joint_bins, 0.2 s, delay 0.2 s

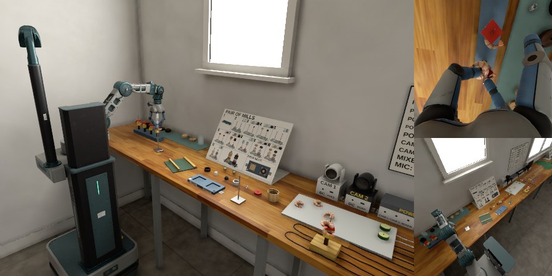R joints 98 -6 36 68 -11 77 46, 45 -626 988, 4 3 -100, -61 -79 -5, 18, tips 0 -19 157, 108 0 150, 0 17 157, -109 0 150. Torso joints 585. Base. Camera -1563 554 1558, 64 -70 -33, -73 -68 2

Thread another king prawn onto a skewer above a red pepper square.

135 128 100 154 138 127 121 31 128 128 128 134 128 124 128 128 128 122 128 123 128 128 128 128
